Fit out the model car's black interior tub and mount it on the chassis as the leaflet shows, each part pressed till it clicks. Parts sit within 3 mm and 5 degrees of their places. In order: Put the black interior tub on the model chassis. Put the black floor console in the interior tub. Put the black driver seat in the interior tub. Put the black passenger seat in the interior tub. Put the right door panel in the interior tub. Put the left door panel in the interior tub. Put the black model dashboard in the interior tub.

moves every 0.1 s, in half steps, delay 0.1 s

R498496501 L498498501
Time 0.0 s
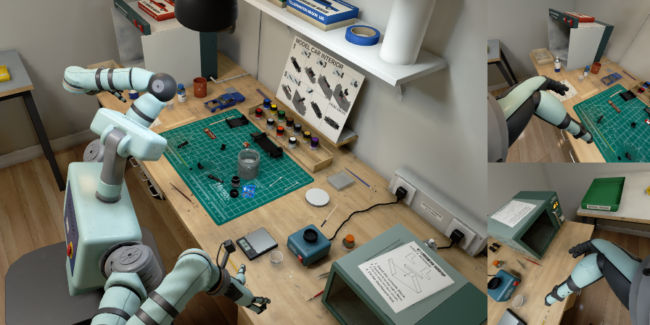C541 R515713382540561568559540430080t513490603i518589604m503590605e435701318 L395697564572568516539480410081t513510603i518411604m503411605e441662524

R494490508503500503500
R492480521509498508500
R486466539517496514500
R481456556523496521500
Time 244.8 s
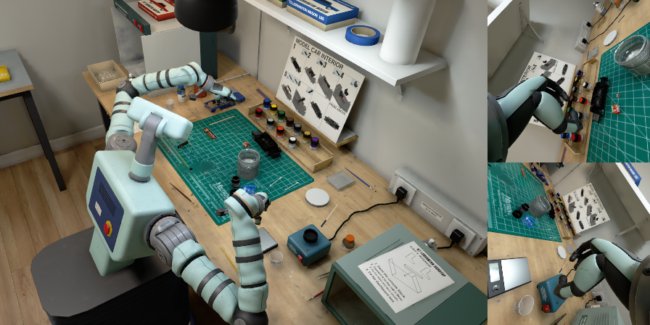C541 R524724449527596510536480591020t514517591i514562591m505536562e513737371 L489722594529593521406525522013t514480591i514444592m505464562e389713598

L406522506501530518500t500499500i500500499m500499500
L419540507492526523500t500498500i500498500m500500501
L431552507486524525500m500500501
L440562507482522526500
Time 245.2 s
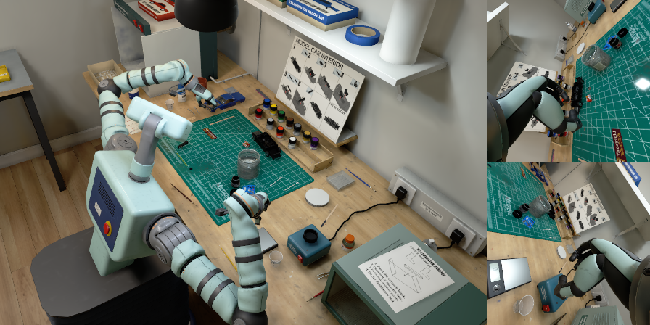C541 R523724449527596510536480591020t514517591i514562591m505536562e513737371 L470730595519597515410512541011t514478590i515444591m505463562e373709593

L445566505481520526500
L447566505478518525500
L449568504478518523500
L452570506478516523500
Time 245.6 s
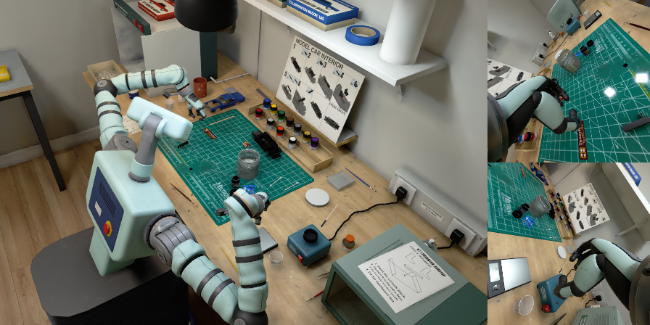C541 R523724449527596510536480591020t514517591i514562591m505536562e513737371 L458745596502600498415503553011t514477590i515443591m505463562e369709592

L463560502481514520500e517534516
L475542501485510515500e514558519
L476532503488506510500e506560515
L476530503490506509500e505554511
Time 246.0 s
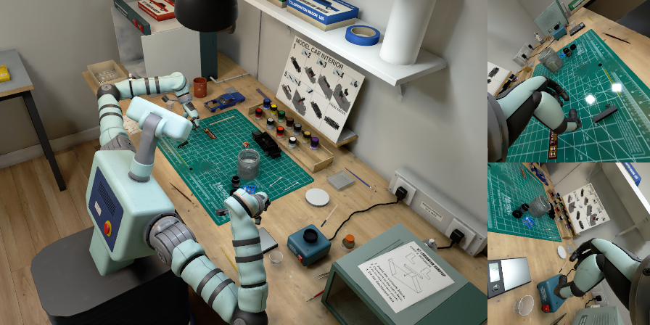C541 R524724449527596510536480591020t514517591i514562591m505536562e513737371 L451757596489598485421500561011t514477590i515443591m505463562e370715594

L479528500490506509500e509556510
L484528501490506509500e511560509
L484524501491504507500e508556506
L489514499495502504500e505542503
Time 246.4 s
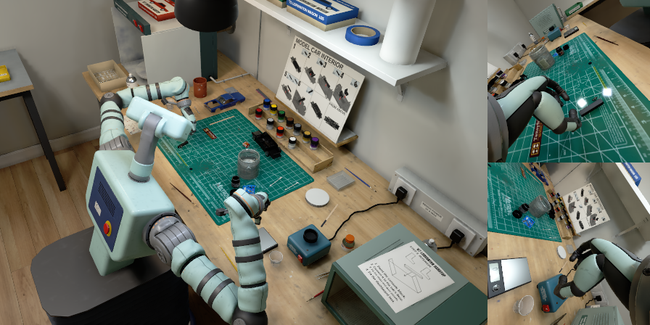C541 R523724449527596510536480591020t514517591i514562591m505536562e513737371 L446763597482596478423500564011t514477590i515443591m505463562e371726596

L493504498497502503500e507524502
Le507512502
hold
hold
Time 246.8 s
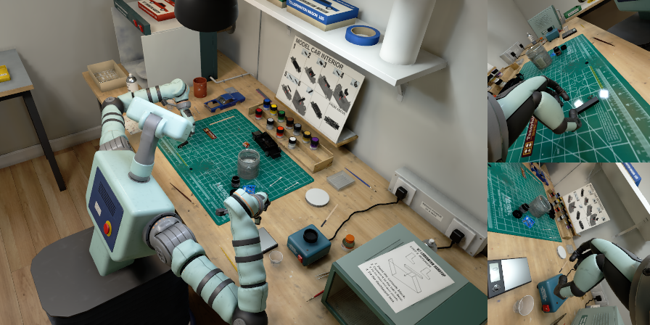C541 R523724449527596510536480591020t514517591i514562591m505536562e513737371 L445765597480595476424500565011t514477590i515443591m505463562e371732596

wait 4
L499498498
hold
hold
hold
L493506481502502499500
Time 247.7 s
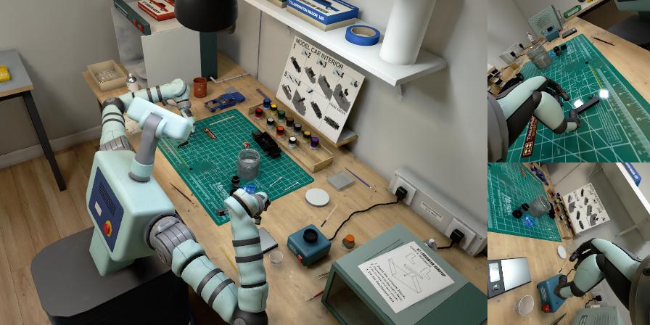C541 R523724449527596510536480591020t514517591i514562591m505536562e513737371 L446765597480595476424500565011t514477590i515443591m505463562e372732596

L486516467502504499500
L485526469
L490532480500502500500
L495528489
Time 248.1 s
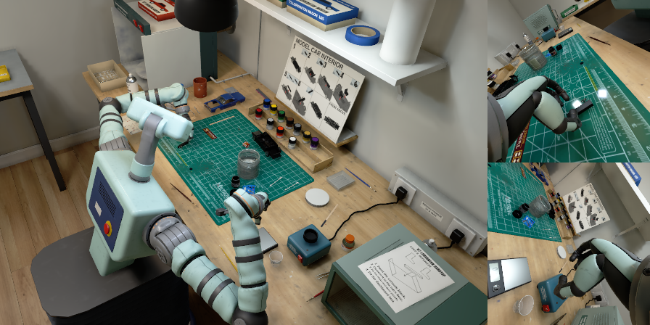C541 R523724449527596510536480591020t514517591i514562591m505536562e513737371 L444769592480595478425500566011t514477590i515443591m505463562e368732595

L497518497
L498508499
hold
hold
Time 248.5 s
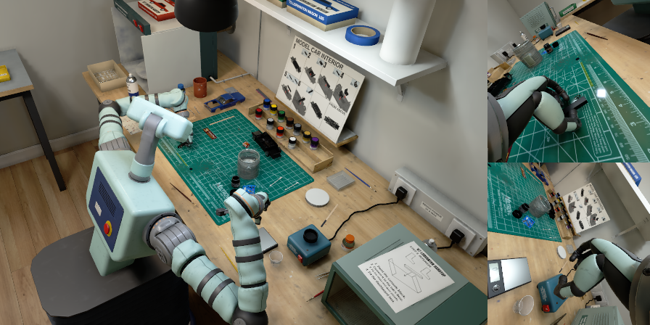C541 R523724449527596510536480591020t514517591i514562591m505536562e513737371 L443774591479595477426500567011t514477590i515443591m505463562e368735595

Lt500497500i500502500
Lt500495500i500504500
Li500505500
Li500505500
Li500505500
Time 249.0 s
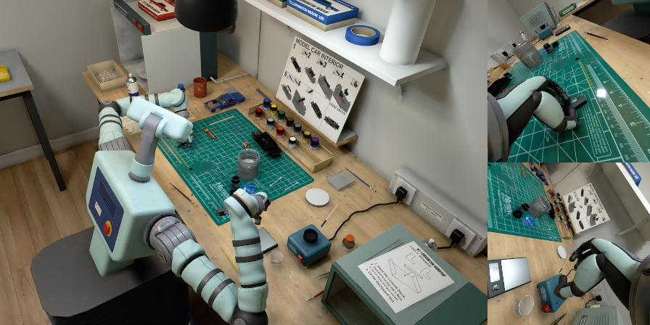C541 R523724449527596510536480591020t514517591i514562591m505536562e513737371 L443774591479595477426500567006t514473590i515447591m505463562e368735595

Li500505500
Lt500499500i500505500
Lt500498500i500505500
Lt500499500i500499500
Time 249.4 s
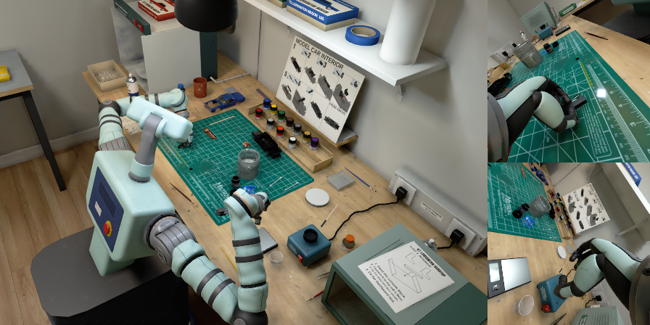C541 R523724449527596510536480591020t514517591i514562591m505536562e513737371 L443774591479595477426500567002t514472591i515452592m505463562e368735595

Lt501499499i501502499
Lt501497498i501504498m500500498
L498490499m500500497
L498480499t500496498i500505498
L498466499t500495498m500500497
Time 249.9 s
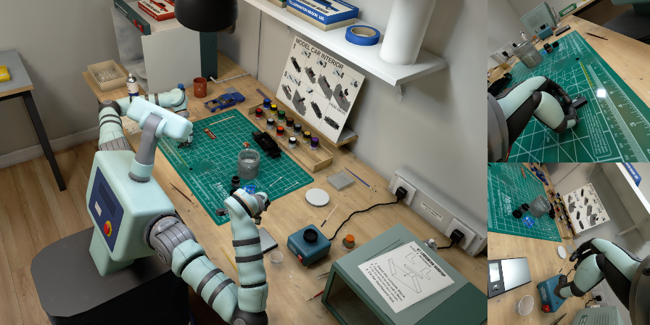C541 R523724449527596510536480591020t514517591i514562591m505536562e513737371 L443773591479595477426500567001t515472590i516453592m505463561e368734595

L499456498t500494498i501506497m500500497
L499460498t500493497e507492502
L498470499e507502502
L498484499t501493497i501507496m500500497
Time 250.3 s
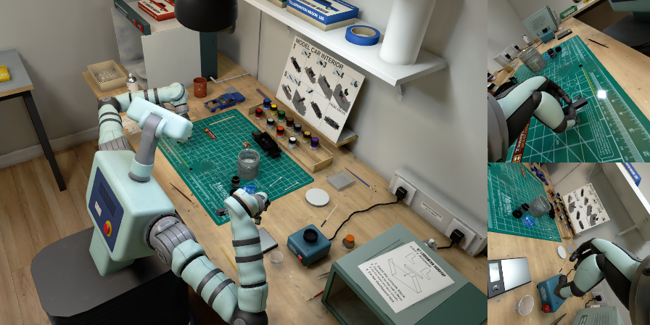C541 R523724449527596510536480591020t514517591i514562591m505536562e513737371 L443766591479595478426500567001t514472591i515453592m505463557e368730595

L498494499
hold
Lt501494497i501506496m500499498
R497494497e497496497 L498494499t501496498i501504498
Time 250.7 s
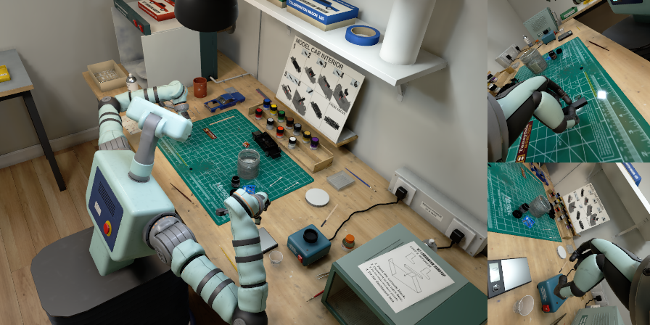C541 R523724449527596510536480591020t514517591i514562591m505536562e513737371 L443764591479595477426500567001t514472591i515453592m505463555e368730595

R496482495501500498500e474468476 L497480497499500498500m500499500e502490499
R494464495e455436461 L494462495m500500502e501472496
R493452496e453418461 L493452496e503460495
R494454495e460420468 L495456497e507462496
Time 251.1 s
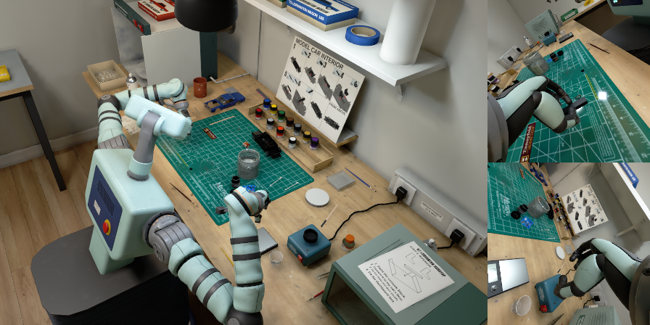C541 R523720449528595511535479591020t514517591i514562591m505536562e508730366 L443760591480595477426501567002t515472591i516453592m505462554e368727595

R502472499e469440478 L500474500e512478499
R507492504e482464487 L503494503501500502500e508492500
hold
hold
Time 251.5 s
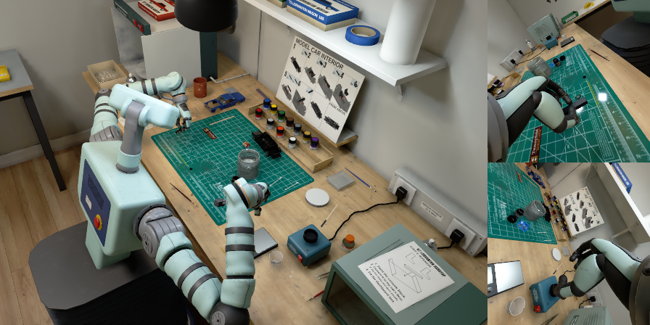C541 R523714449528596511535479591020t514517591i514562591m505536562e501716361 L443754591480595477426500567002t515472591i516453592m505463555e369720594

L499494498
L497494497
R497496497
L501496498503496497500
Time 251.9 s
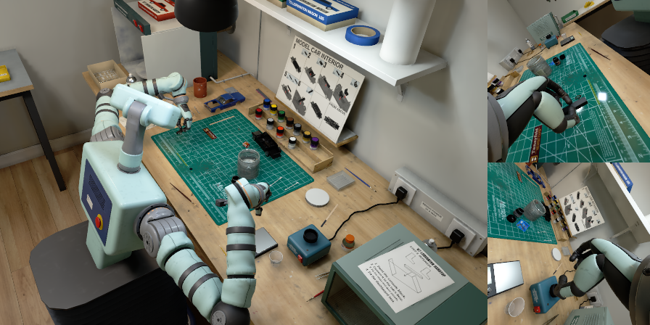C541 R523714449528595511535479591020t514517591i514562591m505536562e501716361 L443754591479595477426500567002t515472591i516453592m505463555e369720594

L510494497507490496500
L516494497512484492500
L522492496518478489500
L526492495519472488500
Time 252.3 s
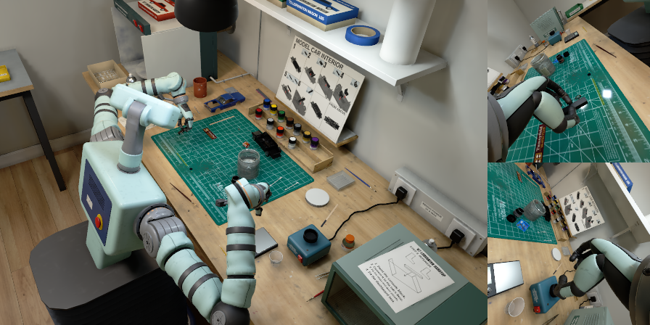C541 R524714449528595511535479591020t514517591i514562591m505536562e501716361 L446754591484597481421499561002t515472591i516453592m505463555e367720593

L527492494519472486500
L527492494518472484500t501495498i501505497m500500499
L527492494518470484500t501494498i501506497
L528492496516470483500t501493497m500500498
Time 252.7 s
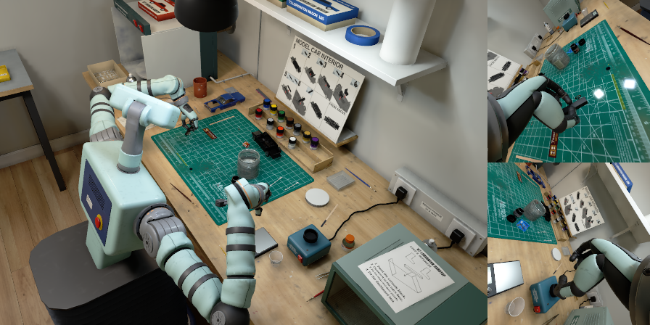C541 R524714449528595511535479591020t514517591i514562591m505536562e501716361 L452753590496600493410499543002t515472591i516453592m505463555e363717592

L530492496513470482500i501507496
L530494496513470482500
L530496496512470484500
L530496496510468483500m500500499
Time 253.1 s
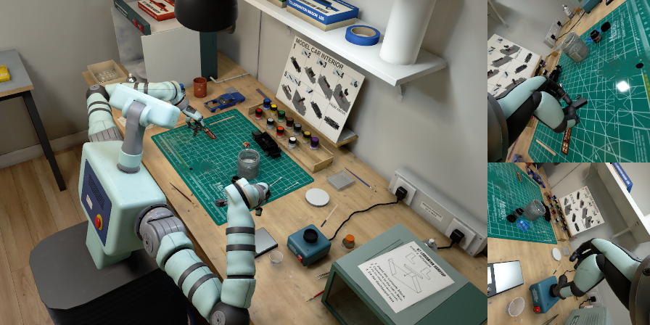C541 R524714449528595511535479591020t514517591i514562591m505536562e501716361 L460752590509599505403508522001t515472591i516453592m505463553e361714591

L530494496509468481500
L532494495507468481500
L532496497505468482500
L535496498501468483500
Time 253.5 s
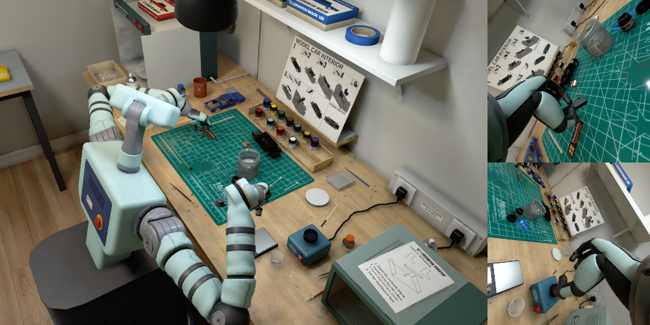C541 R524714449528595511535479591020t514517591i514562591m505536562e501716361 L467752589519597515402520499001t515472591i516453592m506463553e363716592

L537496498499466484500
L538498495496466485500
L539498497494466487500
L539498497492466488500
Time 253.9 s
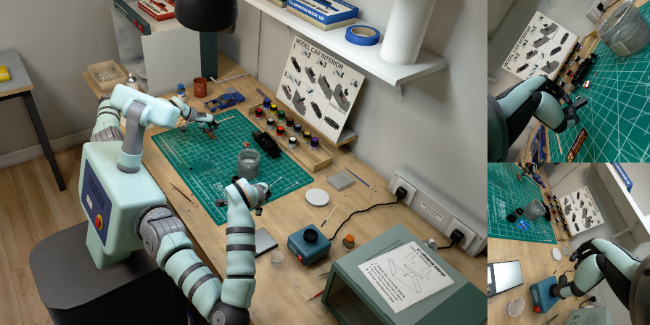C541 R524714449528595511535479591020t514517591i514562591m505536562e501716361 L476752589526594520408531474001t515472591i516453592m506463553e372727594

L539498497490466488500
L537500498488466489500
L537500498489466491500
L539500497489466491500
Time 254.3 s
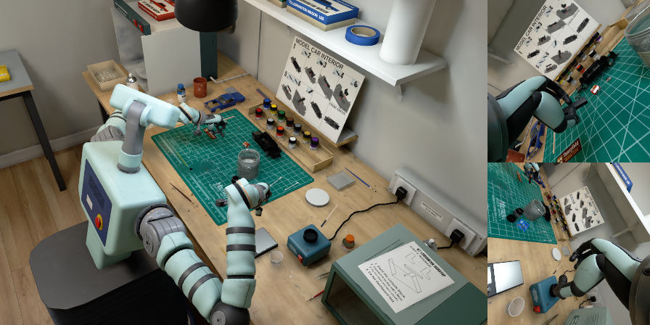C541 R524714449528595511535479591020t514517591i514562591m505536562e501716361 L485752589529594520421535450001t515472591i516453592m506463553e386738594

L539500497488466489500
L539500497488466489500
L539500497489466491500
L537500498489466491500
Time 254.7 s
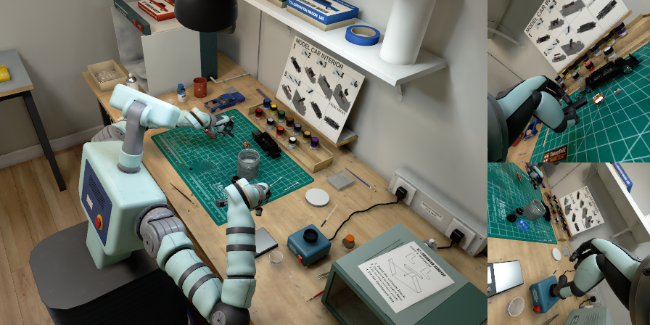C541 R524714449528595511535479591020t514517591i514562591m505536562e501716361 L494753588531593519440535428001t515472591i516453592m506463553e401745591

L537500498489466491500
L538500495489468491500
L538502495489468491500
L537502498487466491500
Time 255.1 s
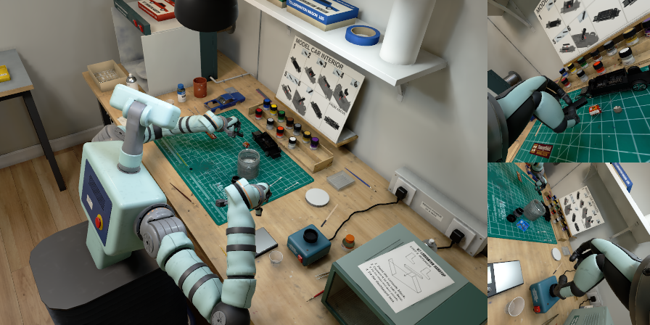C541 R524714449528595511535479591020t514517591i514562591m505536562e501716361 L503754588532593519463531412001t515472591i516453592m506463553e416750585

L537504498487466491500
L539504497490466493500
L539504499490466493500
L539506497488466493500
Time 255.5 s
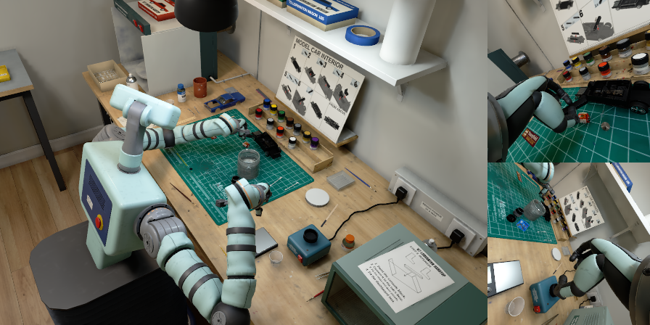C541 R524714449528595511535479591020t514517591i514562591m505536562e501716361 L512755588533593518488523403001t515472591i516453592m506463553e430753575

L537506498488466493500
L537504498488466493500
L539506497488466493500
L537506500488466493500
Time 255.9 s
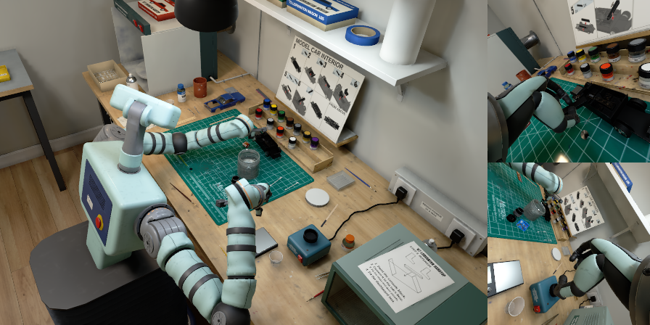C541 R524714449528595511535479591020t514517591i514562591m505536562e501716361 L521757587532593517515513402001t515472591i516453592m506463553e443751565

L537506500488466495500
L537506500488466495500
L537506498490468495500
L527504499492476494500
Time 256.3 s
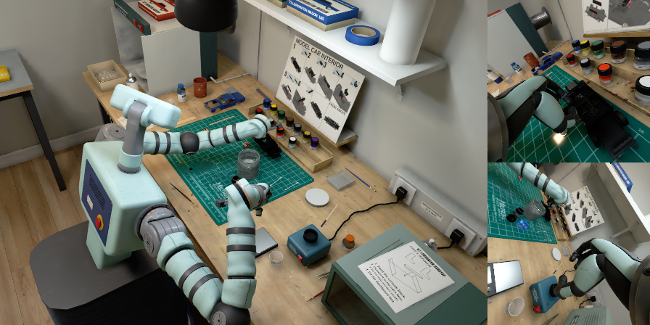C541 R524714449528595511535479591020t514517591i514562591m505536562e501716361 L531760587531594517541503409001t515472591i516453592m506463553e455741555

L515500500494484495500
L506498500497490497500
L501496502
hold
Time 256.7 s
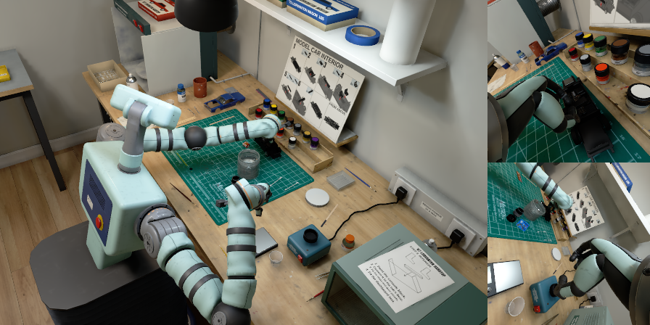C541 R524714449528595511535479591020t514517591i514562591m505536562e501716361 L536761586531594517553498415001t515472591i516453592m506463553e461731549

hold
hold
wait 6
L492496500
hold
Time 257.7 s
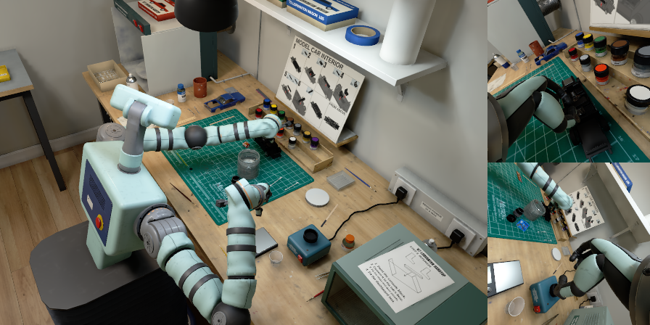C541 R524714449528595511535479591020t514517591i514562591m505536562e501716361 L536761587531594517553498415001t515472591i516453592m506463553e461730549

hold
L494496500
L492496500 B500499500
L490496503 B500497500
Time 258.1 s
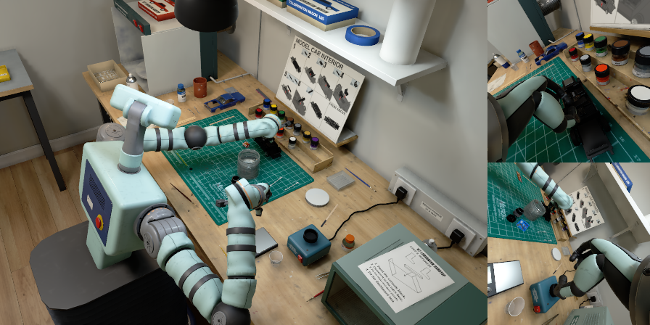C541 R524714449528595511535479591020t514517591i514562591m505536562e501716361 L536761587531594517553498415001t515472591i516453592m506463553e461731549

L488496508 B500495500
L487496512 B500492500
L485498515 B500490500
L484496517 B500489500
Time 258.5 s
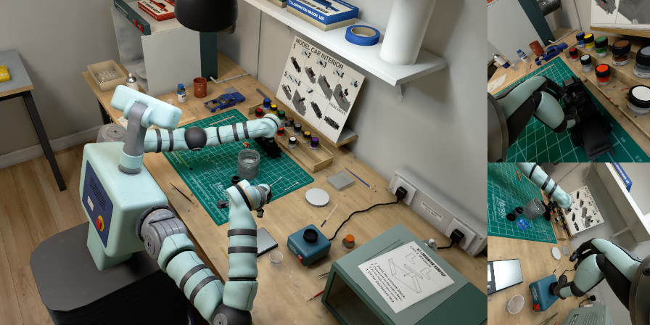C541 R525714448528595511535479591020t514517591i514562591m505536562e502716359 L535761587531594517553498415001t515472591i516453592m506463553e461732549

L481496520 B500487500
L478498523 B500486500
L479498523 B500485500
L478498523 B500485500
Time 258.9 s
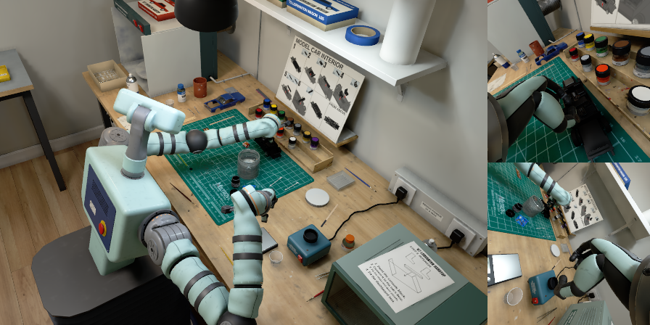C541 R528714443528595511535479591020t514517591i514562591m505536562e505716355 L535761587531593517553498415001t515472591i516453592m506463553e462735548

L479496523 B500485501
L479496523 B500485500
L479496523 B500486500
L483496520 B500487500
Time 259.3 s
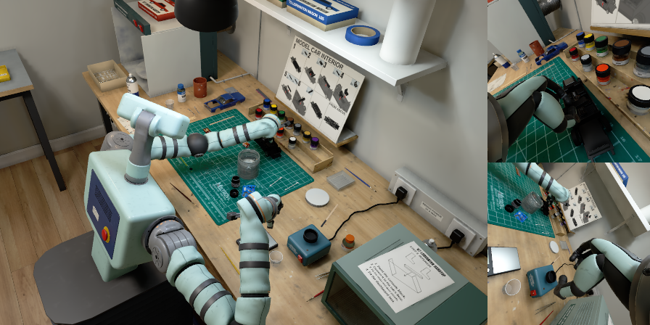C541 R532714437528595511535479591020t514517591i514562591m505536562e509716349 L535761587531594517553498415001t515472591i516453592m506463553e462738546

L484498517 B500489500
L485498515 B500491500
L487496512 B500493500
L490496507 B500495500
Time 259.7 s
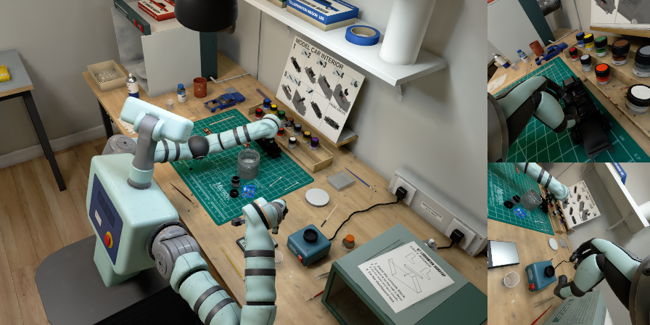C541 R535714433528595511535479591020t514517591i514562591m505536562e512716345 L536761586531594517553498415001t515472591i516453592m506463553e463739545

hold
hold
L496498501
hold
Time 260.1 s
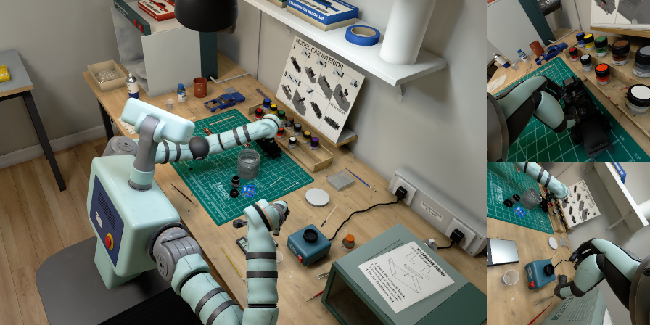C541 R535714432528595511535479591020t514517591i514562591m505536562e512716344 L535760586531594517553498415001t515472591i516453592m506463553e463740544

hold
L498498499
L502502499497502505500
L508508500493502512500
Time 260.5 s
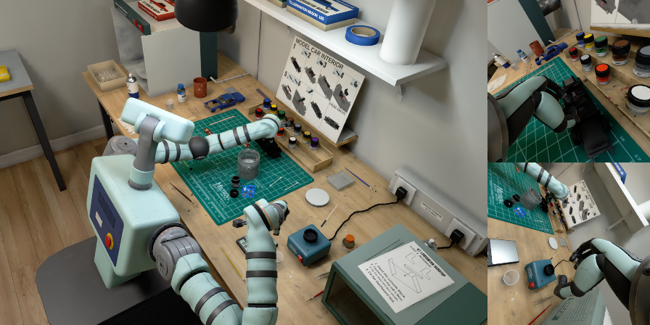C541 R535714432528595511535479591020t514517591i514562591m505536562e512716344 L536761587531594517553498415001t515472591i516453592m506463553e463739544

L510510499492502515500
L508508498494502514500
L499508498496502507500
L496508499
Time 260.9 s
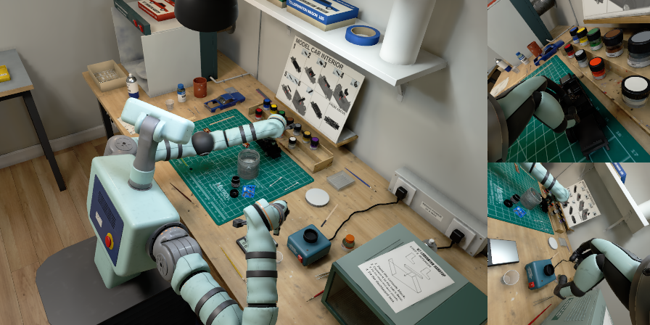C541 R535714432528595511535479591020t514517591i514562591m505536562e512716344 L538764586521597512552499415001t515472591i516453592m506463553e469729540

L497506503
L501500502501500498500
L498500499505500490500
L493504496509500481500
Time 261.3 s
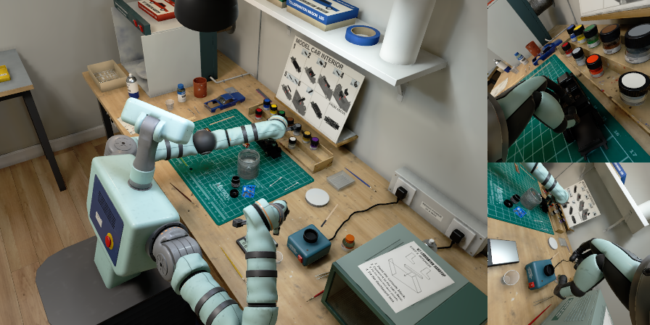C541 R535714432528595511535479591020t514517591i514562591m505536562e512716344 L539766587521597512552499415001t515472591i516453592m506463553e470728539

L491506496508500483500
L493506496504500491500
hold
hold
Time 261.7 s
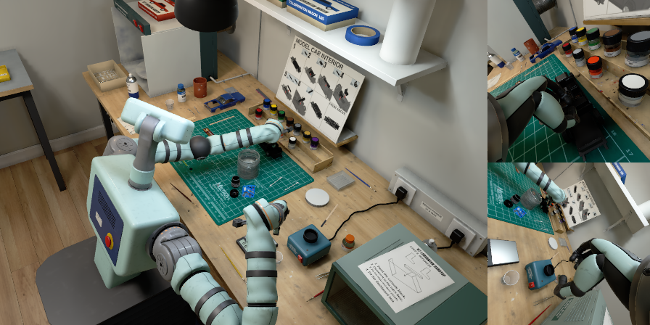C541 R535714432528595511535479591020t514517591i514562591m505536562e512716344 L539767586531594516552498414001t515472591i516453592m506463553e465738543

L496498499
Lt499493497
hold
hold
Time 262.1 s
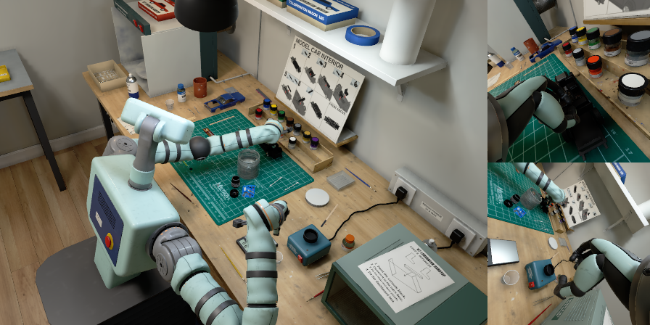C541 R535714432528595511535479591020t514517591i514562591m505536562e512716344 L539767586531594516552498414001t515472591i516453592m506463553e465739543

hold
L496496499500502500500
hold
L498496499500504500500
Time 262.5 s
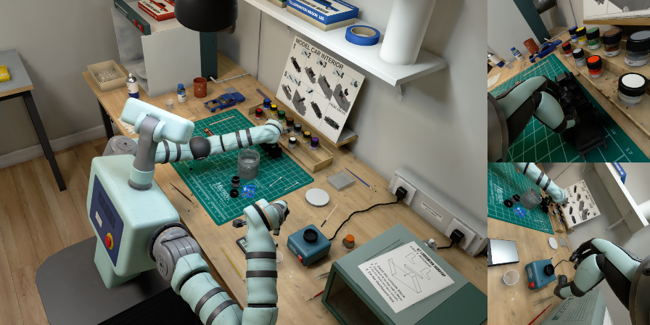C541 R535714432528595511535479591020t514517591i514562591m505536562e512716344 L539767586531594516551498414001t514472591i516453592m506463553e465739543

hold
L498496499500502500500
L498496499500502500500
L497496497
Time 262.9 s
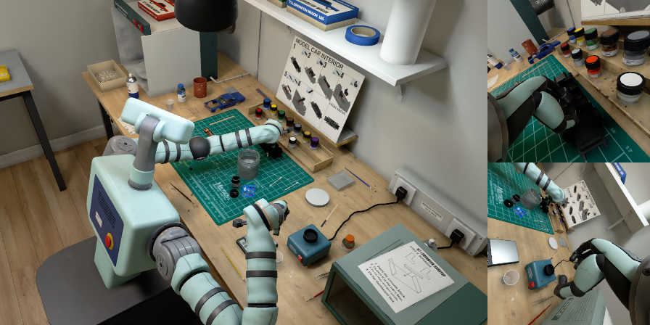C541 R535714432528595511535479591020t514517591i514562591m505536562e512716344 L539767586531594516549498413001t514472591i516453592m506463553e464739543

hold
hold
hold
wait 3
L498496499500496500500
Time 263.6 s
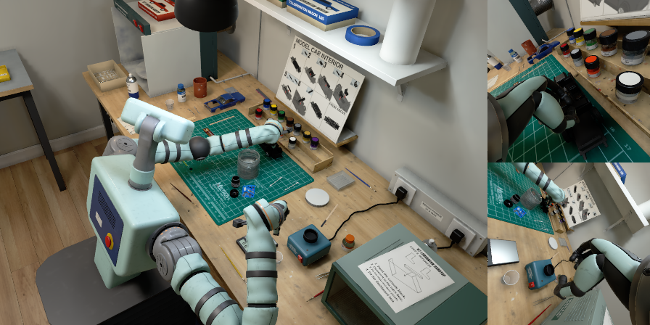C541 R535714432528595511535479591020t514517591i514562591m505536562e512716344 L539767586531594515549498413001t514472591i516453592m506463553e464739543

L497496497500492500500
L497496497500490500500
L498496499500492500500
L498496499500494500500
